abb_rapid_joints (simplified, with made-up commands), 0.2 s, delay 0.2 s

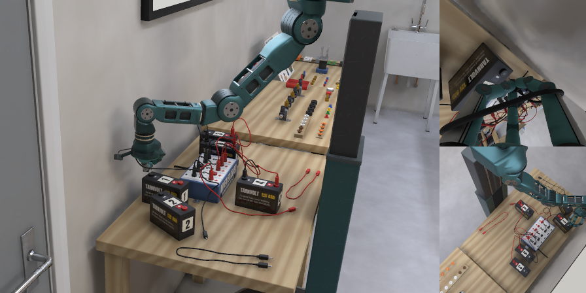R joints -36 36 60 -1 -96 114, 505 195 147, 14 -63 -76, 14 -75 65, 4, tips 0 -3 150, 12 7 151, -12 7 151. Torso joints 791. Base. Camera -135 1632 888, 25 -89 -39, -95 -29 6
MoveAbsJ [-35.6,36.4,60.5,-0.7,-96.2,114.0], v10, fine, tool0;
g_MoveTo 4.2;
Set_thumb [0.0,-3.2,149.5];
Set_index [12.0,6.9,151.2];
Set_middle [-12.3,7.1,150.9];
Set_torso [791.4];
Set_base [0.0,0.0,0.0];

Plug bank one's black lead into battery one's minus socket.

MoveAbsJ [-35.7,36.4,59.1,-0.4,-94.6,114.1], v30, fine, tool0;
g_MoveTo 0.0;
Set_thumb [0.0,4.2,145.3];
Set_index [-2.2,-1.2,142.9];
Set_middle [1.8,-1.0,142.8];
Set_base [0.1,0.0,0.0];
